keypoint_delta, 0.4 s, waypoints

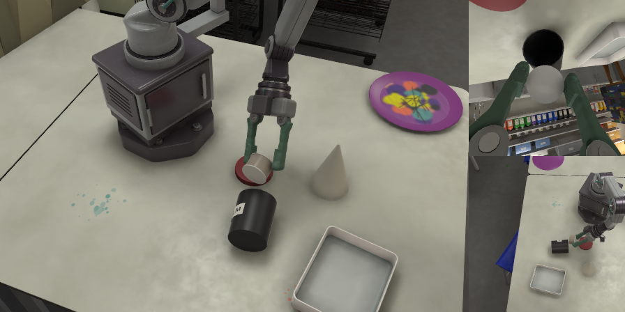R 56 668 596, -14 70 -70, 80 -34 -50, 49. Camera 782, 0 74 67, 100 0 0

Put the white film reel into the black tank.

R499560519504477475508513515
